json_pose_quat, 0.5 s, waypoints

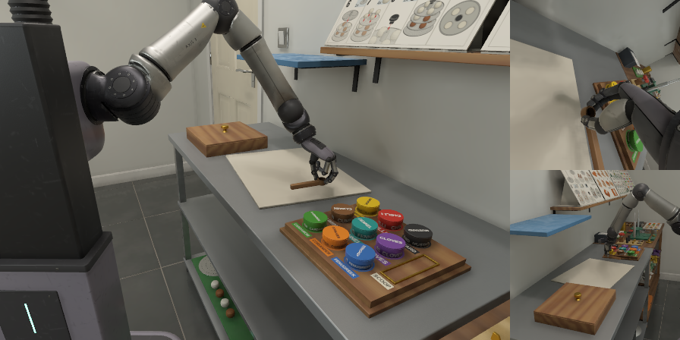R 195 -604 59, 0 0 -100, -53 -85 0, 17, tips 13 25 104, 20 53 105, 5 55 105, -8 34 50. Base. Camera -619 -427 416, 92 1 -38, 1 -100 0
{"arm": {"position": [0.195, -0.604, 0.059], "rotation": [0.000, 0.961, -0.278, 0.002], "gripper": 0.017, "thumb": [0.013, 0.025, 0.104], "index": [0.020, 0.053, 0.105], "middle": [0.005, 0.055, 0.105], "ring": [-0.008, 0.034, 0.050]}, "base": [0.000, 0.000, 0.000]}

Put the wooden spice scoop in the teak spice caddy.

{"arm": {"position": [0.060, -0.580, 0.091], "rotation": [0.000, 0.958, -0.286, 0.002], "gripper": 0.002, "thumb": [0.013, 0.032, 0.102], "index": [0.019, 0.050, 0.104], "middle": [0.005, 0.052, 0.104], "ring": [-0.008, 0.035, 0.048]}, "base": [0.000, 0.000, 0.001]}
